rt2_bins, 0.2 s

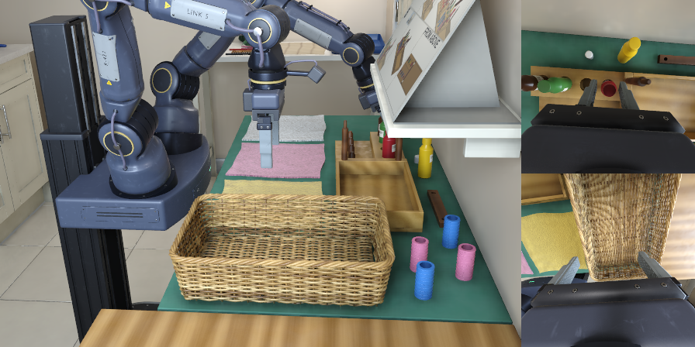R 401 -384 230, 0 0 -100, 0 -100 0, 110. L 663 81 119, 42 0 -91, 0 -100 0, 40. Base. Camera 523 -1398 611, -13 91 -39, 99 12 -4

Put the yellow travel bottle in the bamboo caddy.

0 128 128 128 128 128 128 0 131 129 142 128 128 128 161 128 128 128
